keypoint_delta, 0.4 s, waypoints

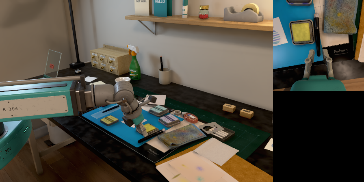R -4 516 838, 29 93 21, 57 1 -82, 21. Camera 570, -2 38 92, 100 5 0

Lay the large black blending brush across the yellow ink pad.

R500532500
